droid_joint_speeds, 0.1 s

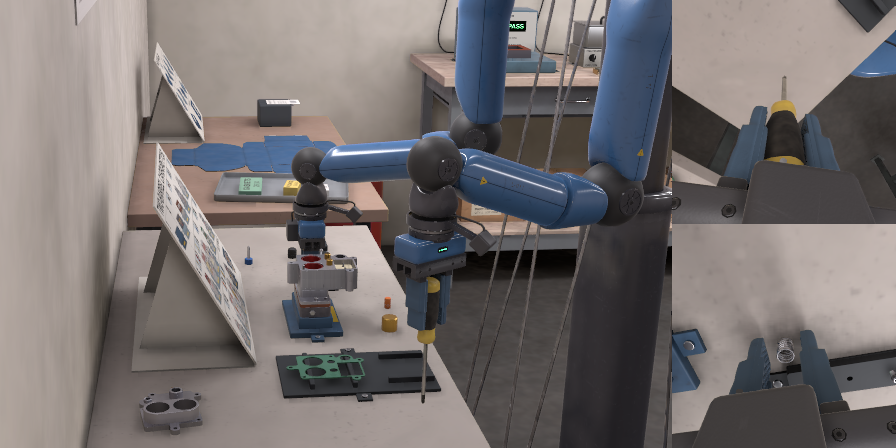R joints 34 -8 90 0 -83 -16, 327 -383 24, 0 0 -100, -31 -95 0, 28. L joints 0 -1 112 0 -110 -78, 420 215 177, 0 0 -100, -98 -20 0, 29. Torso joints 845. Base. Camera 1160 1408 746, -42 -86 -30, -90 44 2

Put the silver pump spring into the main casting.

[0.00, 0.02, -0.03, 0.00, 0.00, 0.00, 0.73, 0.00, 0.00, -0.01, 0.00, 0.00, 0.00, 1.00, 0.000, 0.000, 0.000, 0.00]
